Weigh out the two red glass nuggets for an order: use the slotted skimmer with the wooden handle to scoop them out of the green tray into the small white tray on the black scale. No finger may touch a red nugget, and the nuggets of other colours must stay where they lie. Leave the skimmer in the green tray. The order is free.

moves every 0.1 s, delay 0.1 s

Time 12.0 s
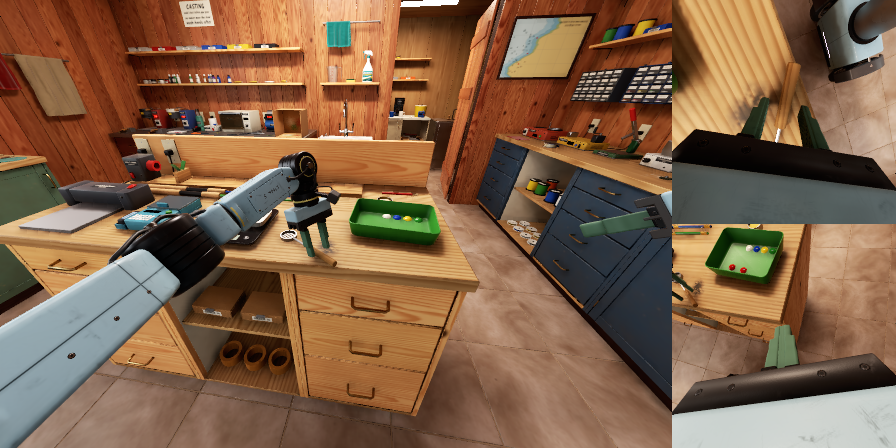C529 R596541327482571568597500526000e636548239 L487582373517597484432500427041e441545318

L498489503513500514500e494488502
L497492502512498513500e493486502
L498496501507487508500e495491501
L499499501502475503500e500498500
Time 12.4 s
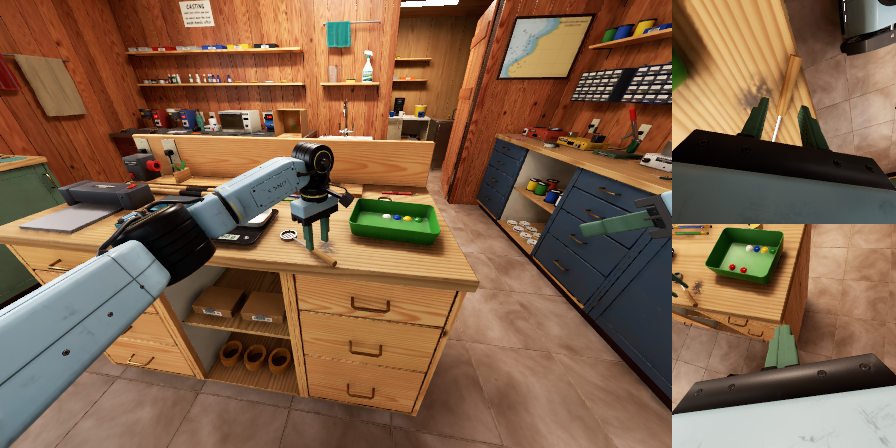C529 R596541327482571568597500526000e636548239 L486577374498600502435500424041e438541319

L500500500500463501500
L501501499500454500500e501498501
L500500500501450500500
L499499501501450500500
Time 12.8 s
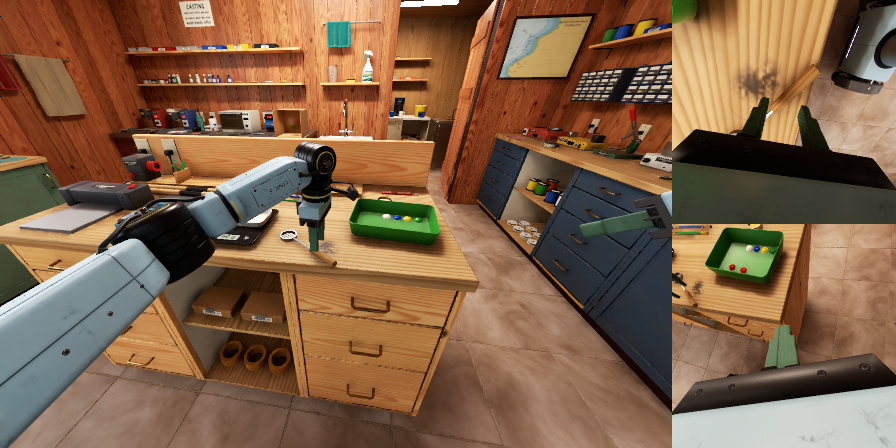C529 R596541327482571568597500526000e636548239 L486577374497600502489502401041e438540319

L500500500501450500500
L500501500501450500500
L500500500501450500500e498498500
L500500500500450500500
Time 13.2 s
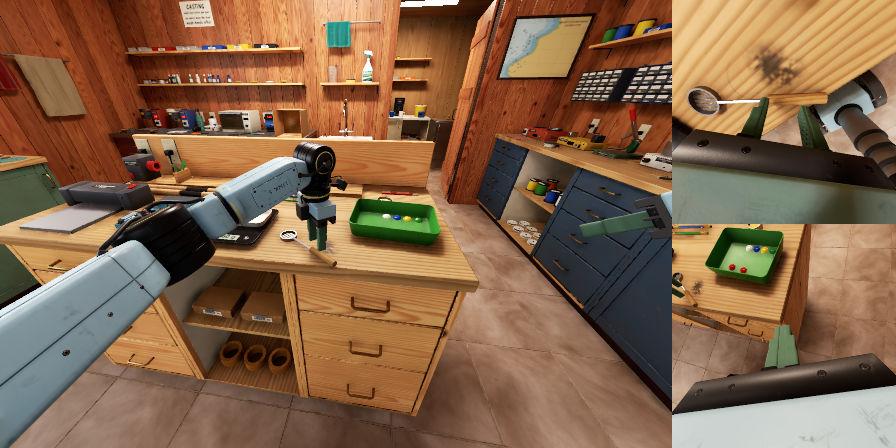C529 R596541327482571568597500526000e636548239 L486577374497600503560504420041e438541319

L500499500500450500500
L501500499500450500500
L500500500501450501500
L500500500501450501500e499497500
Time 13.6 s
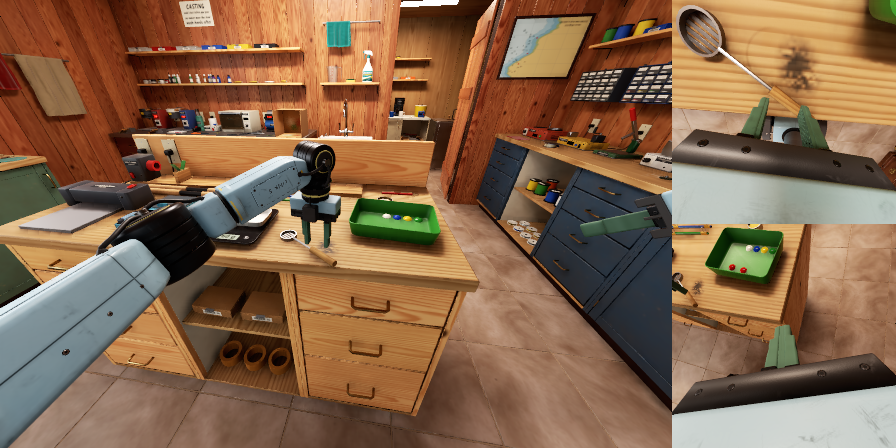C529 R596541327482571568597500526000e636548239 L486577374497600502599503483041e438541319

L500500500501450500500
L499500500501451500500
L500501500500459500500
L500500501501470501500
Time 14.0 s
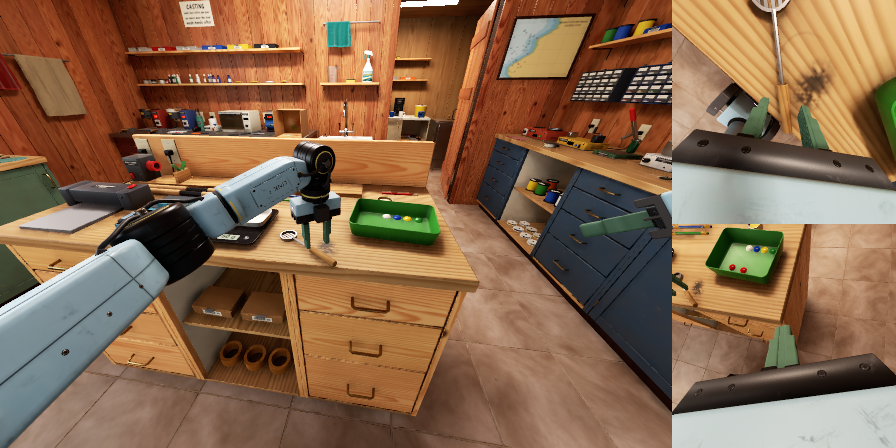C529 R596541327482571568597500526000e636548239 L486577374497600502585501553041e438541319

L499501501506483505500
L498503501511494510500
L497505502513500513500
L498505503513501513500
